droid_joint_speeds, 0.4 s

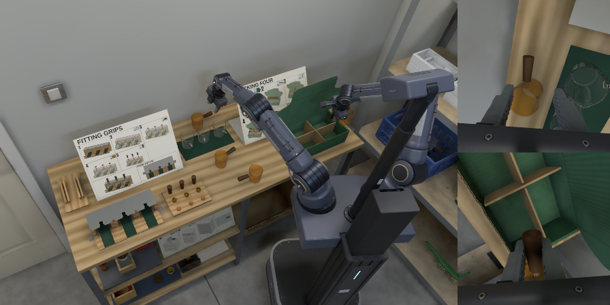R joints -18 37 20 103 -56 54 -27, 475 -27 1045, 33 -8 -94, 94 12 32, 19. L joints 31 48 6 52 -27 54 -78, 613 553 1002, 27 17 -95, -80 -50 -32, 50. Torso joints 590. Base. Camera -771 652 2323, 63 -9 -77, -8 -100 5

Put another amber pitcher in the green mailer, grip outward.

[-0.16, 0.22, 0.01, -0.17, -0.05, 0.00, 0.06, 1.00, -0.01, 0.09, -0.01, -0.12, 0.00, 0.01, 0.02, 0.54, 0.000, 0.000, 0.000, 0.000]
